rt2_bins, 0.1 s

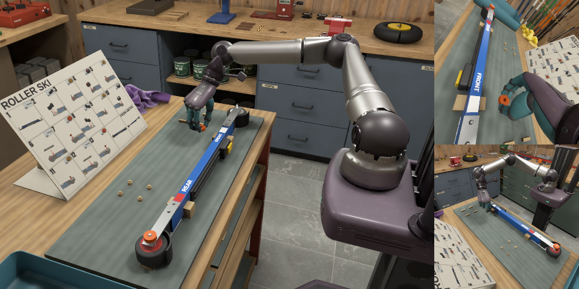R 557 -156 76, 1 0 -100, 40 91 1, 19, tips 16 28 124, 23 62 125, 6 63 125, -10 42 56, -22 42 51. Base. Camera 176 784 676, 27 -79 -55, -94 -33 1

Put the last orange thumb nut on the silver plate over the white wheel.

0 125 121 130 128 128 142 243 128 128 128 128 128 128 128 128 128 128 128 128 128 128 128 128 128 128
